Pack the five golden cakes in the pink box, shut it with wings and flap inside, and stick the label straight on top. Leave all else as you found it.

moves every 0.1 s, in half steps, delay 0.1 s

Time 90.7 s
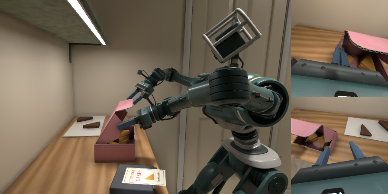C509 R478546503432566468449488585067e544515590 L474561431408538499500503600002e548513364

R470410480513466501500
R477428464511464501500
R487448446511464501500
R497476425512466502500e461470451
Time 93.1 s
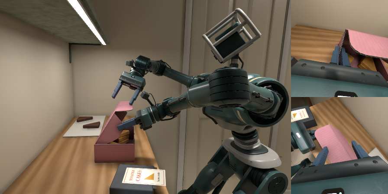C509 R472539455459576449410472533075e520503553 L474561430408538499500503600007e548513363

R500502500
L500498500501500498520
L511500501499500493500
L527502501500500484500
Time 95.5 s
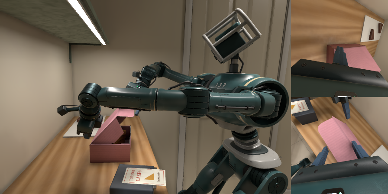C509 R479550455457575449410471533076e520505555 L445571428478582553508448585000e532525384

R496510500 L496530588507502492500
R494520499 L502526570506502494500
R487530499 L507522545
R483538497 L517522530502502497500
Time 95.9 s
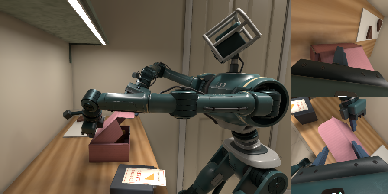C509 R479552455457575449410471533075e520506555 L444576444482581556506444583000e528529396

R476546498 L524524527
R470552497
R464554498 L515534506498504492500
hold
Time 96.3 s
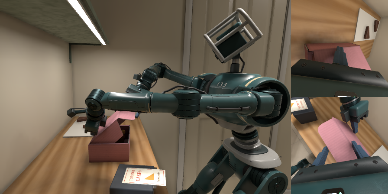C509 R479553455456573449411469533075e520507555 L445575448478579557507443582000e529529394

hold
hold
hold
hold
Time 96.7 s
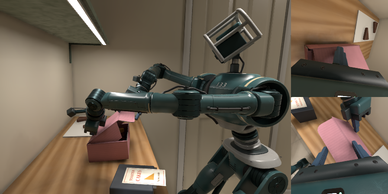C509 R478555455456574449410469532077e519508555 L444575447476578558507442581000e529529393

hold
R474528497498502495511 L519530504497508489500
R481524496500502496500 L514524503497506489500
R488518498500502496500 L508516502498504492500
R505496496498500499500 L498504499498500499500
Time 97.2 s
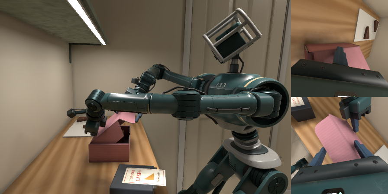C509 R477558455456575450410470532090e519509555 L445576448478579558507442581000e529529392

R513490498497500501497 L497492498499498502500
R515488497499500502500 L492488498501498503500
R510494499499500502500 L493490496
hold
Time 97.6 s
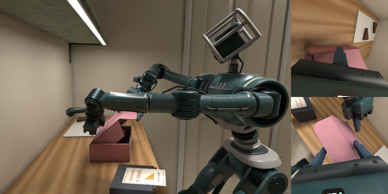C509 R479556454456574449411469533087e519508555 L444574448476578558507442581000e529528392

L500500500
hold
hold
hold
R505498498501502487513e501488494 L494506499498502496500
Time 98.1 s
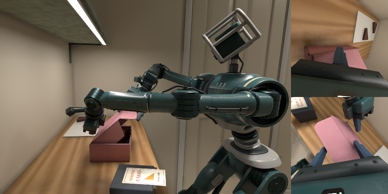C509 R479556454455574449411469533087e520508555 L444574448477578558507442581000e529528393

R512494495501504473515 L488512500497506494500
R509488496503502467500 L487520502498508492500
R506486497503500463500 L494526503498506495500
R503484499501500462500 L501528503499504497500
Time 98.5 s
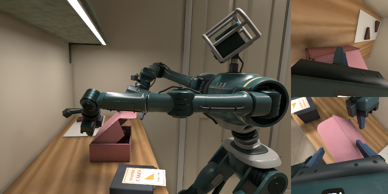C509 R481554454466580450408482534102e519506553 L442576447482580557507443582000e526530404

R503484499501500462500 L503530499
R501484498501500462500 L504524498498500499500
R498486499502500464487 L507516499
R493490501502500469500
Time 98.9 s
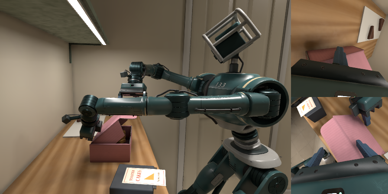C509 R481551454490587451406509534102e517509549 L442582448484581557508443582000e526533408

R486494504501500478474 L503502499
R484500505501500487500
R481506505500500496490
R478510506500500504500
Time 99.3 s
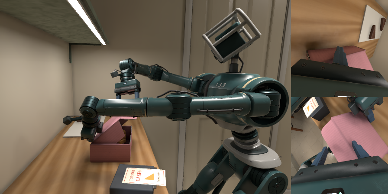C509 R479549454506587452409525534074e515511544 L443583448484581557508444582000e526533405

R478512506499500511500
R484508505500500521500
R492504502498502531503
R497498501498502536500
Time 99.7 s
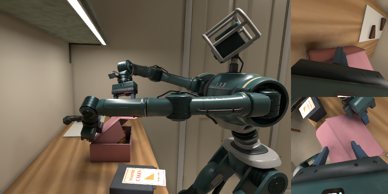C509 R475552455500587451408519534072e515512545 L443583448484581557508444582000e526533405

R497498501497500537500
R497498501499500538500
R500496500500500537500
R502496501500500537500e514476520
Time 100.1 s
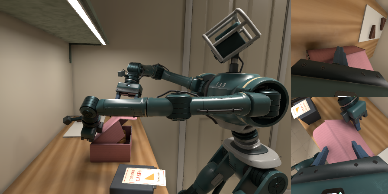C509 R474551456476583450406493534075e518508551 L443583448484581557508444582000e526533405

R502498501499500534500
R502500501498500520500
R500500500499500506500
R500500500
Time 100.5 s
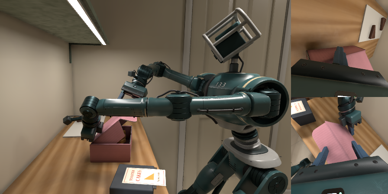C509 R475550456458576450410473534075e520505554 L443583448484581557508444582000e526533405

hold
R500502500
R498512499
R495522497
R489530496
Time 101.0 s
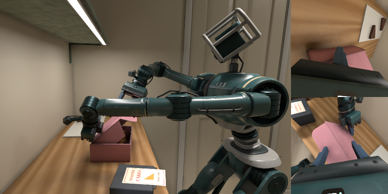C509 R475551456458575450410473534075e520505555 L443583448484581557508444582000e526533405

R483534497
R484530500
R485526498
R488516500
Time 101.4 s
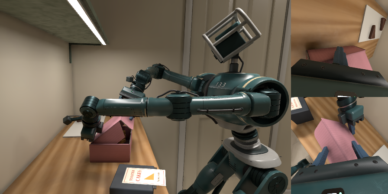C509 R473557455458576450410473534075e519508554 L443582448484581557508444582000e526533405

hold
hold
R487512499
R479524497
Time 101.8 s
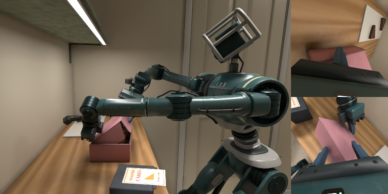C509 R472558455458576450410473534075e518509553 L443582448484581557508444582000e526533405

R486538497e494510490
R499544497501502503508
R512542500
R521534500500504500500
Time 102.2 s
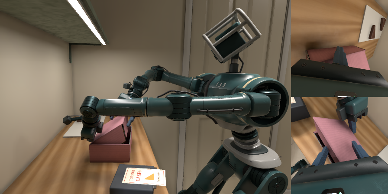C509 R470565455458576450410473534080e517511552 L443582448484581557508444582000e526533405

R520524497494512494500
R519518495489520487510
R517516491487524483500
R515516490486528480506 L498498499501498498500
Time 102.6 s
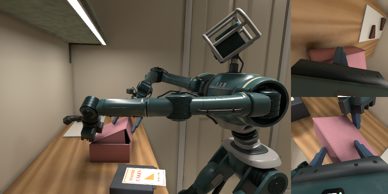C509 R474570454457575450412477541094e517514553 L443583448484581557508444582000e526533405

R514518487486528480500 L496482500504492498500
R511518485485526482500 L494464499506486497522
R509518489488522484500 L497448494507476495500
R506512494491516488460 L503442486509470492500
